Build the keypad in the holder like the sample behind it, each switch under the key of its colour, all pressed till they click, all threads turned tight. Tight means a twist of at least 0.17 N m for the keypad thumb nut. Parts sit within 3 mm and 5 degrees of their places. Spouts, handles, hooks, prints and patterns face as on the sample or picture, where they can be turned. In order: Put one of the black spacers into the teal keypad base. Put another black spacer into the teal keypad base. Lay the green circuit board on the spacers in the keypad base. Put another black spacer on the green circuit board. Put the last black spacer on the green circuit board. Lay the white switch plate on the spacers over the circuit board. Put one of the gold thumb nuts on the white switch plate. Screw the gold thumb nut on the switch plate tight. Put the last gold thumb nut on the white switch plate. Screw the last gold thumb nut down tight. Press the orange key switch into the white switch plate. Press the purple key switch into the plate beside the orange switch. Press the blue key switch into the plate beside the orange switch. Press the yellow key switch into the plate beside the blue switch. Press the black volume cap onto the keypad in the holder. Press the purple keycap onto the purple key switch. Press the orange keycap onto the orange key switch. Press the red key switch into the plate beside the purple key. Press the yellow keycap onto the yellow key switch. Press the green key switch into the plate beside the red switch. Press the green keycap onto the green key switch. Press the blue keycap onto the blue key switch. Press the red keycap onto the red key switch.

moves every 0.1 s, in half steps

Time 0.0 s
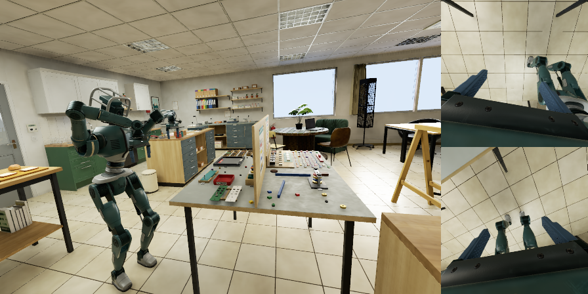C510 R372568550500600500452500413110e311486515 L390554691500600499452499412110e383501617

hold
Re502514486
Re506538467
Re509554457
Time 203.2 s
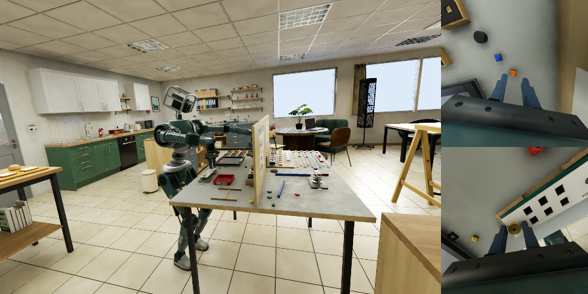C510 R478611625499600501446500416032e455541555 L576611712500600499572500431030e511545749

R500498500500390500500
R499500499500400500500
R500500500500436500500
R500500500500474500500
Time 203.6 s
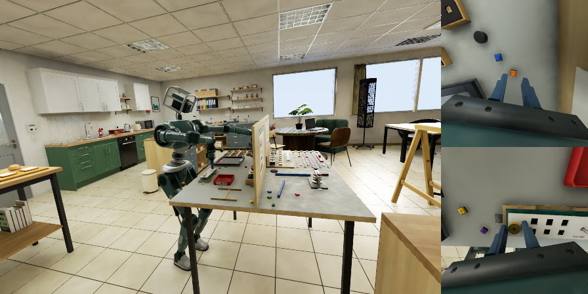C510 R478611625499600501501501400032e455539555 L576611712500600499572499431030e511546749

hold
hold
R500500500500508500484
R500500500500518500500
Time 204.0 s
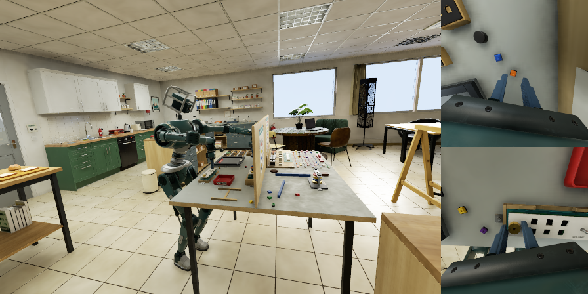C510 R478611625499600500500500400029e455539555 L576611713500600499572499431030e511546749

R500500500500550500500
R500500500500584500500
R500500500500604500500
R501500499500606500492
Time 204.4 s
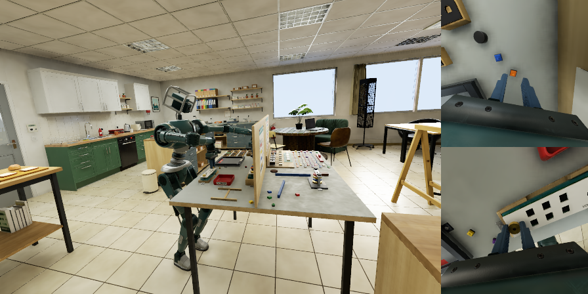C510 R478611625499600501450500413023e455541555 L576611712500600499572500431030e511546749

R501500499500606500500
R500500500500606500500
R500500500500606500500
R500500500500606500500
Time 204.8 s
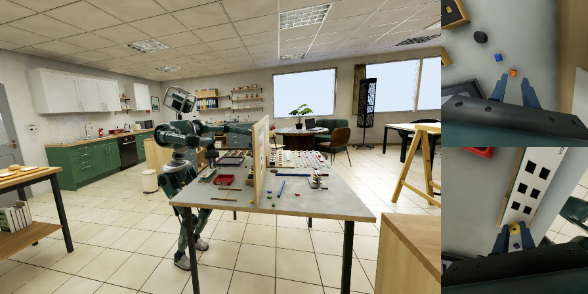C510 R478611625499600501402500480023e454544554 L576611713500600499572500431030e511546749

R500500500500608500500
R500500500500606500500
R500500500500606500500
R500500500500606500500e499508501
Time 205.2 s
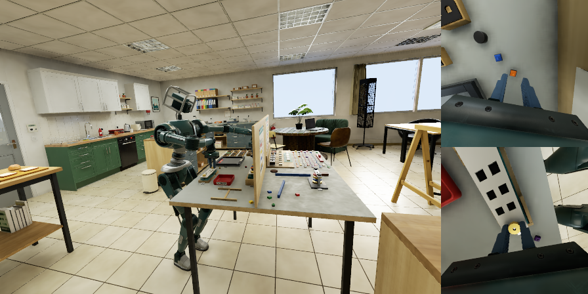C510 R478611625500600501416499554023e454547554 L576611712500600499572500431030e511546749

R500500500500606500500
R500500500500606500500
R500500500500606500500
R500500500500606500500
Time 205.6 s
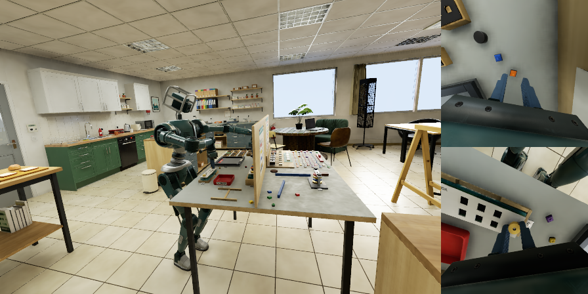C510 R478611625500600501476499597023e453549554 L576611712500600499572500431030e511545749

R500500500500608500500
R500500500500600500500
R500500500500562500500
R500500500500526500500
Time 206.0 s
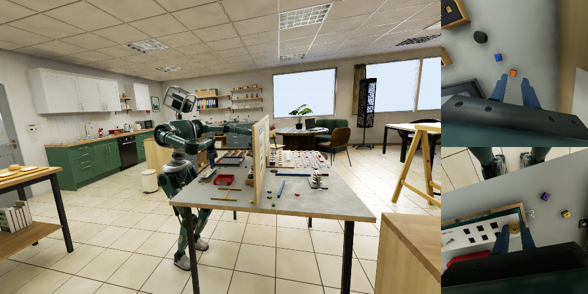C510 R478611625500600500532500595023e452553554 L576611712500600499572500431030e511545749

hold
hold
R500500500500522500500
R500500500500540500500
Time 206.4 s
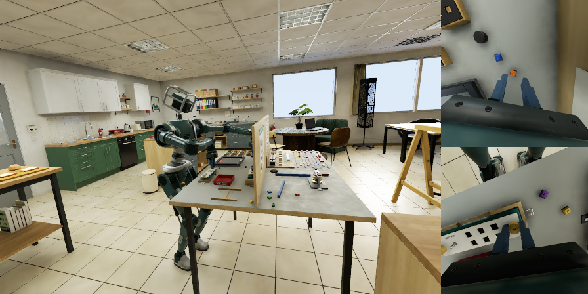C510 R478611625500600500542500591023e452553554 L576611712500600499572500431030e511545749

R500500500500532500500
hold
hold
L497518503
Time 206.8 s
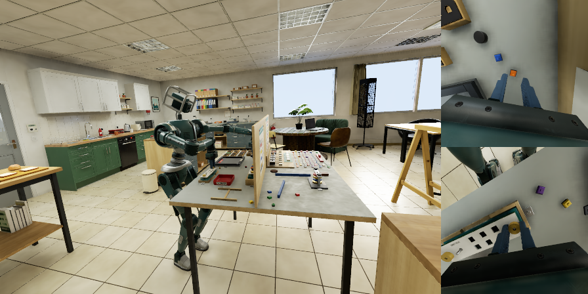C510 R478611625500600500550500587023e452554554 L576612712500600499572499431030e511545749

L497534506
L497540506
L499534501
L500522500
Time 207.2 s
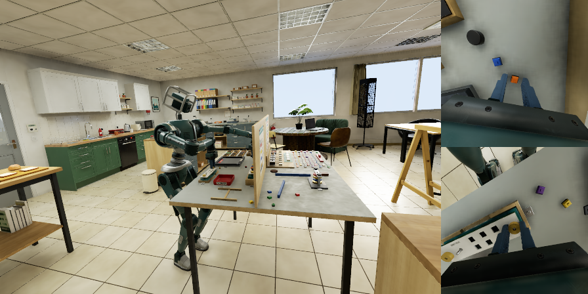C510 R478611625500600500550500587023e452554554 L576619713500600499573500431030e511548749

L500508500
hold
hold
hold
R500500500500500500512 L500500500500500500479
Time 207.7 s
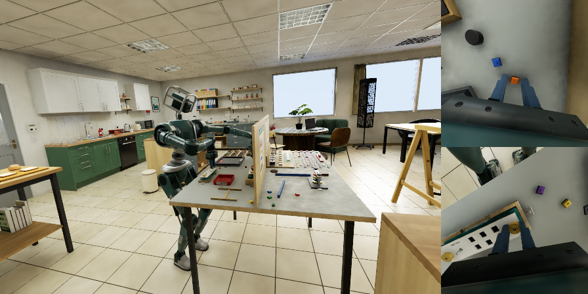C510 R478611625500600500550500587023e452554554 L576620713500600499572499431030e511548749

hold
hold
hold
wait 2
R500498500 L500496500
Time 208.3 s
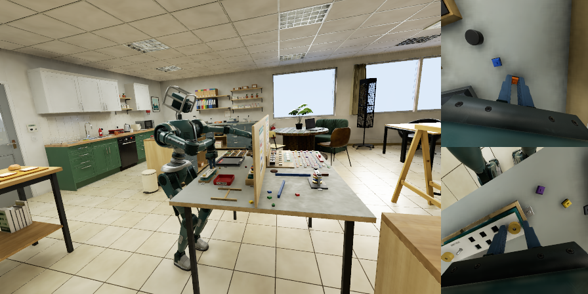C510 R478611625500600500550500587035e452554554 L576620713500600499572499431013e511548749

R499488501 L499472499500504500500
R497474497 L494446495500508500500
R486460477 L478430477500514500500
R474456452 L457434455500518500500
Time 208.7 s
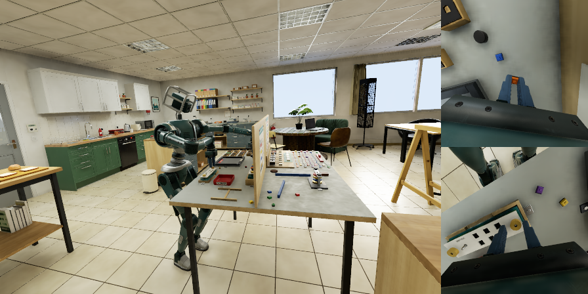C510 R477606623500600500550500587035e451552552 L574610711500600499569499427013e510545751

R460468425 L439454433500520500500
R451484409 L429480421500522500500
R449492402e399480424 L424496417501522501500
R448494403 L423500416499522501500
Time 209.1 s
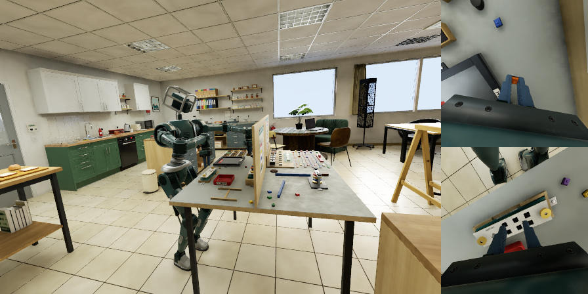C510 R468601606500600501550499587035e435548538 L560604697501600500557500418013e509544753

R448494403 L421500417499522501500
R446494402 L421500417499522501500
R448492403 L424500417500522500500e521502468
R449492402 L423500416500522500500e525502461
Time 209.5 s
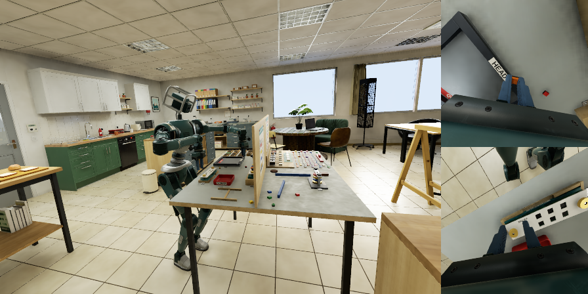C510 R457600585500600501550499587035e408544528 L543604680500600500543499410013e511545749

R449492402 L423500416499522501500e526506456
R448494403 L423500418499522501500e528510449
R448494403 L423500416500522500500
R448494400 L421500417500522500500
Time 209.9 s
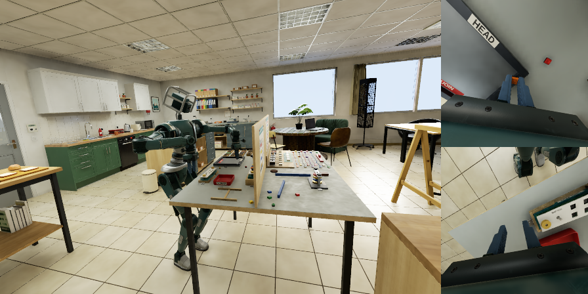C510 R446598565500600500550499587035e380540527 L527604663501600499528499404013e517546738

R449494402 L421500417501522501500
R452492407 L423500418499522501500
R458494421 L423500416499522501500
R466496439 L424500417500520500500
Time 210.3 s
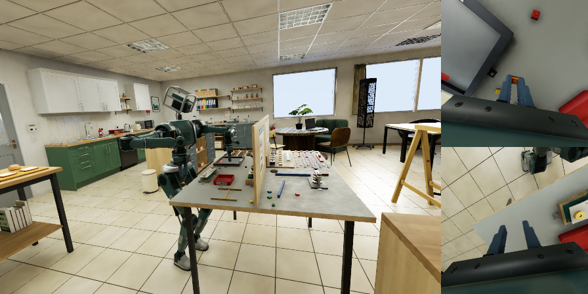C510 R435597546500600500550500587035e361537534 L510604646500600499512499401013e522549721

R481498464 L423500416500522500500
R494500486 L423498418500522500500
L423500418499522501500
L423500418499522501500
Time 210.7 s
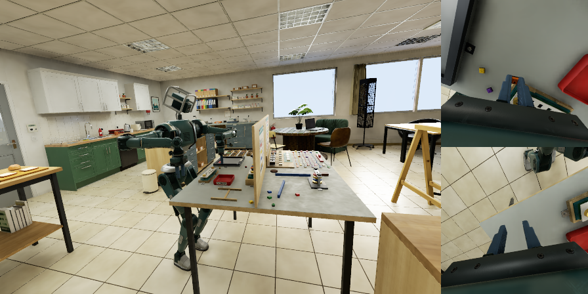C510 R433597541500600500550500587035e358536535 L494604629500600500496500400013e523551698

L421500417500522500500
L424498420500520500500
L424498420499520499500
L426500421497522500500
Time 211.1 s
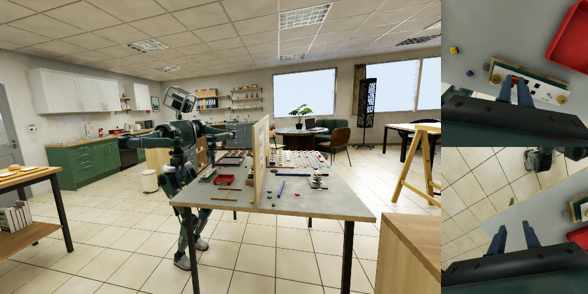C510 R433597541500600500550500587035e358536535 L480604614500600500483500401013e517552676

L436500431499520501500
L452500448500514500500
L472498471
hold
